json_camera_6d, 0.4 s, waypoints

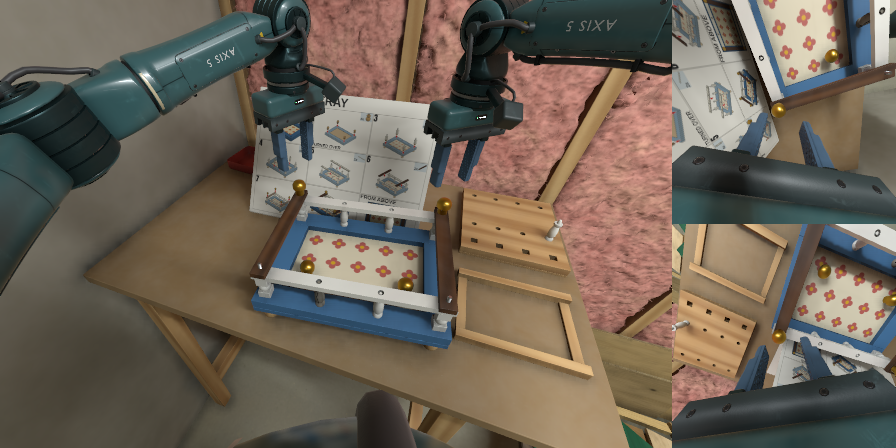R 192 -81 493, 0 75 66, -95 22 -24, 45. L -74 -120 538, 0 75 66, -70 47 -54, 45. Base. Head 7 41. Camera 482, 0 -75 -66
{"right": {"position": [0.192, -0.081, 0.493], "rotation": [0.326, 0.621, -0.713, -0.945, 0.216, -0.244], "gripper": 0.045}, "left": {"position": [-0.074, -0.120, 0.538], "rotation": [0.714, 0.466, -0.523, -0.701, 0.470, -0.537], "gripper": 0.045}, "base": [0.000, 0.000, 0.000], "head": [0.128, 0.720]}

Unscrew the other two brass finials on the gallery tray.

{"right": {"position": [0.198, -0.082, 0.503], "rotation": [-0.478, 0.576, -0.663, -0.879, -0.309, 0.364], "gripper": 0.045}, "left": {"position": [-0.076, -0.123, 0.549], "rotation": [0.071, 0.661, -0.747, -0.997, 0.046, -0.054], "gripper": 0.045}, "base": [0.000, 0.000, 0.000], "head": [0.130, 0.720]}
